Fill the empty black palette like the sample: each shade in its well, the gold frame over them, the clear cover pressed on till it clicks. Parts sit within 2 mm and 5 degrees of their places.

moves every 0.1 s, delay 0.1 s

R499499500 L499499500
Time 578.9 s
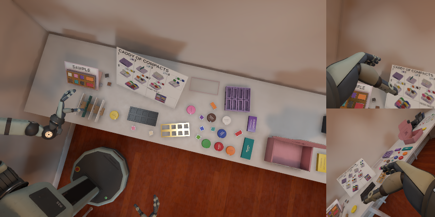C583 R477739167464512593593515534080t513490603i518589604m503590605r489590602e426745062 L393730289585532542528539412081t513510603i518411604m503411605r489410602e303682260

R499497500 L499497500e500498500
R499490500e500491500 L498491499e502489500
R498482499e500482500 L499482499e502481499
R498475499e501478500 L499475499e494486503
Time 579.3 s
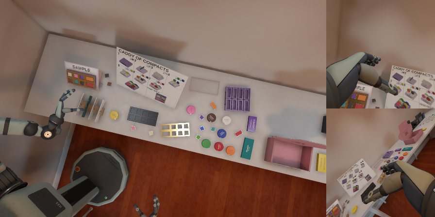C583 R477736168464512593593515534080t513490603i518589604m503590605r489590602e426743062 L393727289585532542528539412081t513510603i518411604m503411605r489410602e303681260

R498472499e502476500 L498472500e486495506
R499474500e502477500 L498475500e490492504
R499477500e501478500 L499478500e497483501
R499480500e500479500 L500480499e507471498
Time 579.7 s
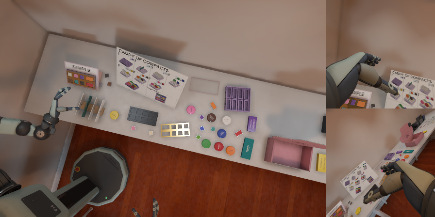C583 R477725167464512593593515534080t513490603i518589604m503590605r489590602e427734062 L393717289585532542528539412081t513510603i518411604m503411605r489410602e299677261

R499487499e499482500 L500485499e518460494
L499494499e514474495
R500499499
hold
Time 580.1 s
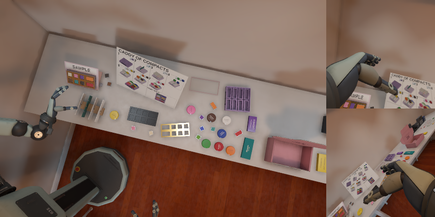C583 R477721167464512593593515534080t513490603i518589604m503590605r489590602e426727062 L394712289585532542528539412081t513510603i518411604m503411605r489410602e304664260

hold
hold
hold
Ri499500500m500492500r500497501
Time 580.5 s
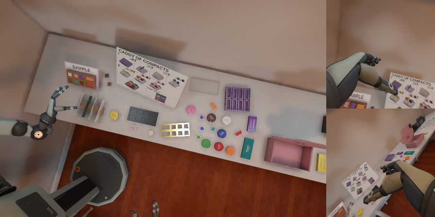C583 R477720168464512593593515534080t513490603i518589604m503590605r489590602e426727062 L393712289585532542528539412081t513510603i518411604m503411605r489410602e303664260

Ri497500500m500471494r500480499
Ri496500500m501453476r501451484
Ri496500500m502457464r502449462
Rm502476467r502466457
